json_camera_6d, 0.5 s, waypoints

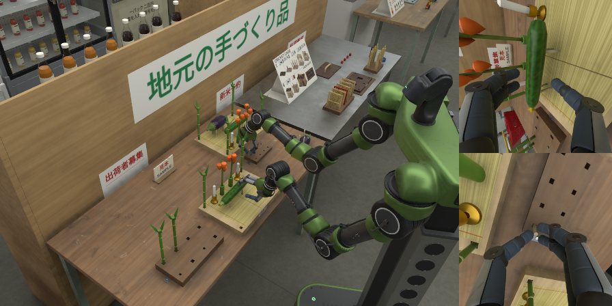R 103 -11 2080, 9 73 68, 99 3 -16, 6, tips 0 -12 146, 12 11 147, -12 11 147. L 69 162 1774, -70 13 70, 43 86 27, 51, tips 0 34 145, 12 -33 146, -12 -33 147. Base. Camera 1372, 3 -77 -64
{"right": {"position": [0.103, -0.011, 2.080], "rotation": [0.137, -0.683, 0.717, 0.986, 0.028, -0.162], "gripper": 0.006, "thumb": [0.000, -0.012, 0.146], "index": [0.012, 0.011, 0.147], "middle": [-0.012, 0.011, 0.147]}, "left": {"position": [0.069, 0.162, 1.774], "rotation": [0.569, -0.495, 0.657, 0.432, 0.860, 0.273], "gripper": 0.051, "thumb": [0.000, 0.034, 0.145], "index": [0.012, -0.033, 0.146], "middle": [-0.012, -0.033, 0.147]}, "base": [0.000, 0.000, 0.000]}

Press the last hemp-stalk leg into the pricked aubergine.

{"right": {"position": [0.106, -0.022, 2.072], "rotation": [0.137, -0.683, 0.717, 0.986, 0.028, -0.162], "gripper": 0.000, "thumb": [0.000, -0.005, 0.144], "index": [0.012, 0.005, 0.145], "middle": [-0.012, 0.005, 0.145]}, "left": {"position": [0.069, 0.162, 1.774], "rotation": [0.569, -0.494, 0.657, 0.432, 0.860, 0.273], "gripper": 0.052, "thumb": [0.000, 0.035, 0.145], "index": [0.012, -0.033, 0.146], "middle": [-0.012, -0.034, 0.147]}, "base": [0.000, 0.000, 0.000]}
